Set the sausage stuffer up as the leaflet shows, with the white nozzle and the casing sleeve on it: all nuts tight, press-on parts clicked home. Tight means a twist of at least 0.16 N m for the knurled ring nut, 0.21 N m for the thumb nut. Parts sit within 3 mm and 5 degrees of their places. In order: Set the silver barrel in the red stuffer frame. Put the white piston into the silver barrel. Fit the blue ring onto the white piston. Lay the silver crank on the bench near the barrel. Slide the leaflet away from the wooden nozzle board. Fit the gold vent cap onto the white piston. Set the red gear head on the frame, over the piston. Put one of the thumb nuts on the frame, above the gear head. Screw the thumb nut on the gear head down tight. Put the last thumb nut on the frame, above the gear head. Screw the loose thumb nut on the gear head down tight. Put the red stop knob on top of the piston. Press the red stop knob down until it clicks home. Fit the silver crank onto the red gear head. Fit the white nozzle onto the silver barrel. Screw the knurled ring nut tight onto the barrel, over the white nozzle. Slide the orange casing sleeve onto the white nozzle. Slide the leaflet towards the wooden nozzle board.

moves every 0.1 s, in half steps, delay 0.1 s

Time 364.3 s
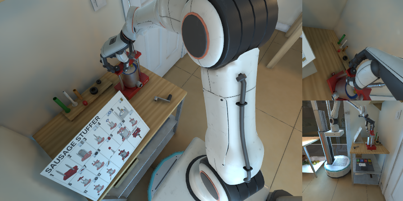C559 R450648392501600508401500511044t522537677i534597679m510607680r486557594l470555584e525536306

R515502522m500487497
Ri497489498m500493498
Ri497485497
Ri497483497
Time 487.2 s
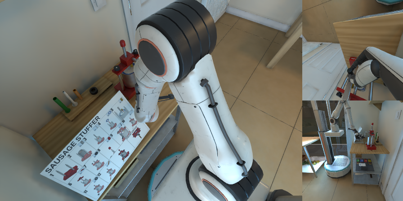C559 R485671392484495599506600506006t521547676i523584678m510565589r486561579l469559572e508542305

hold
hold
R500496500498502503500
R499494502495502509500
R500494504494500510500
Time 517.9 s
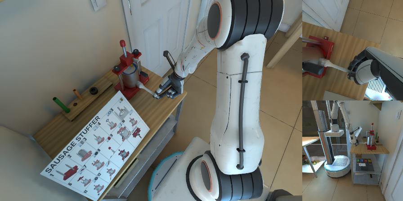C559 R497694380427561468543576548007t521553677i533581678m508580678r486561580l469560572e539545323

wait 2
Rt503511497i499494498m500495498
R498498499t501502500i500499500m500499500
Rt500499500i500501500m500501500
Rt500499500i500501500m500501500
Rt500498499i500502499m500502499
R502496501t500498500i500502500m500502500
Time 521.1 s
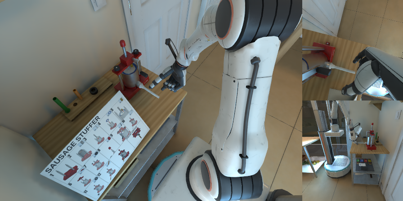C559 R498679384427561470548577542072t522502677i521629678m509562605r486557594l470556585e540540316

R419420485489514487500t500512500i500488500
R417422479492514482500t500511500i500489500
R415424471495514476500t500510500i500489500
R414430468502512473500t500509500i500495500
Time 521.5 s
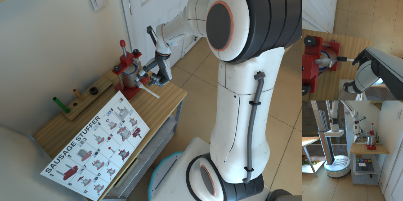C559 R482664382430567474559574532054t522514677i521616678m509562605r486557594l470556585e533534305

R413438466507508472500t500509500i500495500
R413448466513504473500t500500499i500496500
R411458466521498475500t500504499i500489499m500500497r500500497l500500498
R408468467526492478500t500502500i500498500m501500500r500499500l501500500
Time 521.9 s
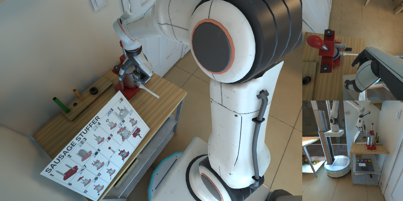C559 R462650374447583485577555531041t522523676i522608678m509562605r486557594l470556585e526531295

R400474465529486482500t500507500i500495499m500500499r500500499l500500499
R395484469531482486500t500501500i500504500m500500502r500500501l500500501
R390492478534480490500
R390504489535476492500
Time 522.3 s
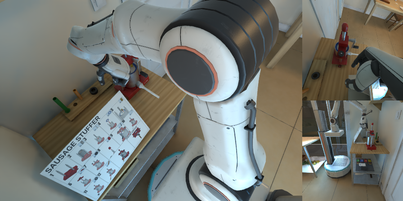C559 R441646368460591501579535550035t522527676i522605678m509562605r486557593l470556584e517532289

R393514505533474496500
R400530520529476498500
R407546532526476499500
R422560538522476499500
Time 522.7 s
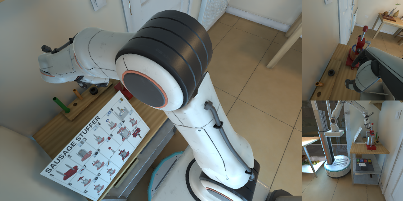C559 R418651371463592515570517569037t522526676i522607678m509562605r486557593l470556584e503538290

R436574546518476497500
R452584551514478496500
R467590553509480496500
R481594552506480497500
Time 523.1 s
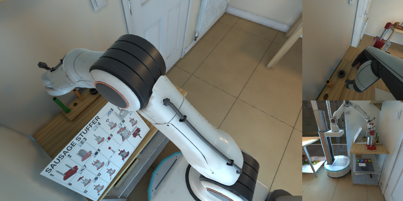C559 R405665380463591519559507581037t522526676i522607678m509562605r486557593l470556584e489551296

R492600553505482496500
R501590547503486495500
R507570536502490497500
R509548524502492497500
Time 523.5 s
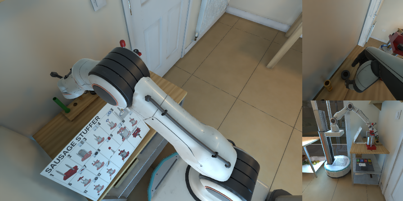C559 R401687391465592517547501588037t522526676i522607678m509562605r486557593l470556584e482564305

R507520511
hold
hold
hold
hold
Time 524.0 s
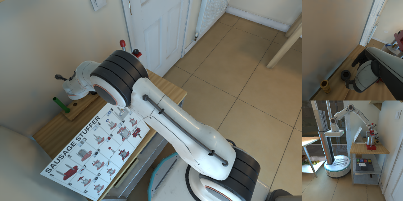C559 R401691394466593517545500589037t522526676i522607678m509562605r486557593l470556584e480568308

R504500500
R506500501
hold
hold
hold
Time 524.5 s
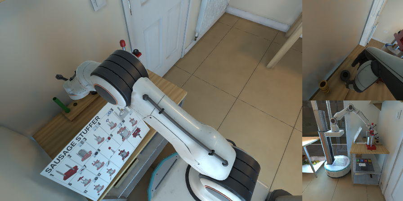C559 R402691394466593517545500589037t522526676i522607678m509562605r486557593l470556584e480568308

R495512501499500502500
R486528504500500504500
R483542506
R483542506
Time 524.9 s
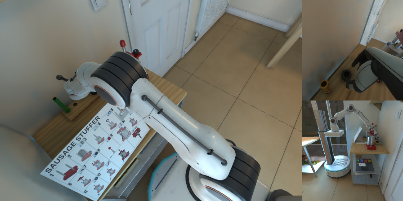C559 R400694394465592517545501589037t522526676i522607678m509562605r486557593l470556584e479571309

R488534505
R491522504
R496510502
hold
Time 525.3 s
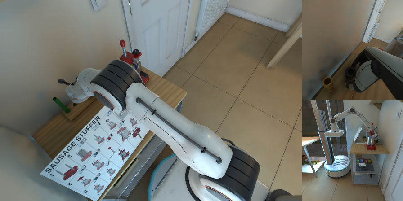C559 R397702396465592517545501589037t522526676i522607678m509562605r486557593l470556584e476578310

hold
R503500499t500505500i500496500
hold
R504500498
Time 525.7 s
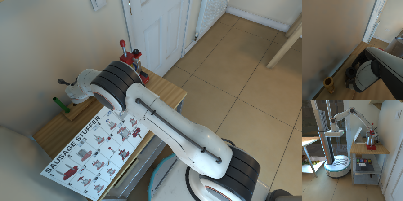C559 R397702396464592517545501589036t522527676i522607678m509562605r486557593l470556584e476579310

Rt499504500i499496500
Ri499496500
R503500499t499503500
Rt500503500i500495500
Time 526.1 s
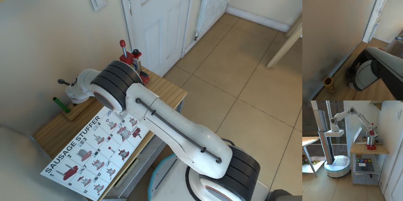C559 R397702396464592517545501589029t521532676i521603678m509562605r486557593l470556584e476579310

R503498499t500503500
R503490499t500501500i500497500
R503478499t501508498i501491498m500500497r500501498l500500498
R503464499t501515497i502485497m500499495r500500496l501500496
R503460499t501517496i502484496r500500496l501501496
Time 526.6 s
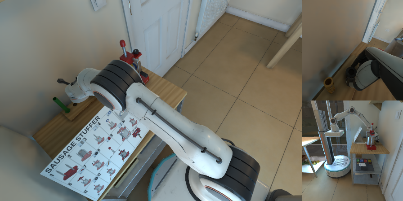C559 R397700396464592517545501589027t521534676i521601678m509562605r486557593l470556584e476577310

R502470501t501517496i502483496m500500495r500500496l501501496
Rm500500495r500500496l501501496
Rt502517497m500500496r500501496
Rm500500496r500501496l500501497
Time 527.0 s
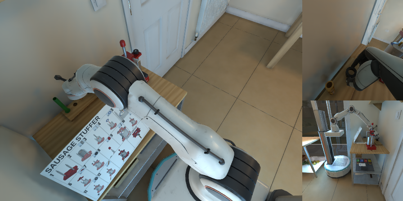C559 R397695396464592517545501589025t521535676i522600678m509561598r486557587l470557578e478574309

Rm500500496r500501496l500501497
Rm500500496r499501496l500501497
R501496498m500501497r499501497l500501497
hold
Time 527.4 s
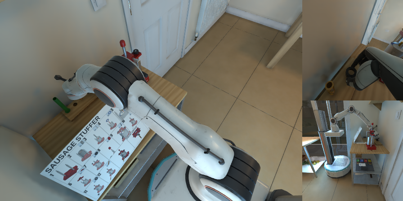C559 R397695396464592517545501589025t521535676i522600678m509561592r486558582l470558574e478574309

Rm500502498r500502498l500501499
hold
hold
R511476493500506496500
R520450486501512491500
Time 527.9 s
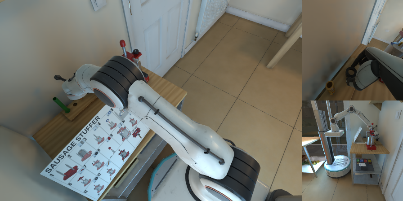C559 R397695395464592517545501589026t521535676i522600678m509563590r486560580l469559572e478574309

R527422477502516485500
R535408472502520480500
R536400470503522479500
R538400471501522478500
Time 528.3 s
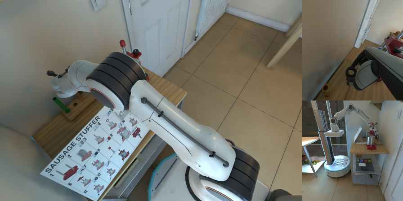C559 R402683392473594521553496585026t521535676i522600678m509563590r486560580l469559572e480566304

R538402471501522478500
R539400472501522478500
R540402470501522478500
R544406472502524480500
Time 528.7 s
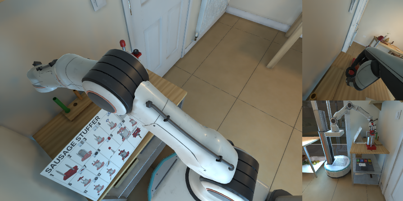C559 R412659385494596526566485574026t521535676i522600678m509563590r486560580l469559572e482560299

R559426479501526498500
R572446484498528520500t503517496r499501499
R585466489497528533500
R587478493496528539500
